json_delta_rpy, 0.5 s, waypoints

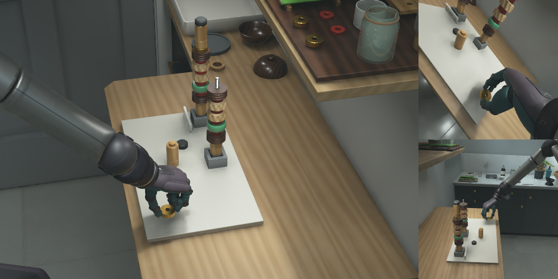R 575 -61 52, 0 0 -100, 72 70 0, 25, tips 15 26 124, 24 65 125, 6 66 125, -10 40 63, -21 39 57. Base. Camera 815 -1091 1061, -12 78 -62, 99 15 1

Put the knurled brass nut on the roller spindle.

{"arm": {"position": {"x": 21.9, "y": 62.9, "z": 106.8}, "rotation": {"roll": 0.0, "pitch": 0.0, "yaw": 20.0}, "grip": 0.09, "thumb": {"thumb_x": 1.0, "thumb_y": 18.9, "thumb_z": -4.9}, "index": {"index_x": -1.0, "index_y": -9.2, "index_z": -2.1}, "middle": {"middle_x": -0.7, "middle_y": -10.5, "middle_z": -3.8}, "ring": {"ring_x": 0.0, "ring_y": -0.1, "ring_z": -4.7}, "little": {"little_x": 0.4, "little_y": 0.6, "little_z": -4.1}}}
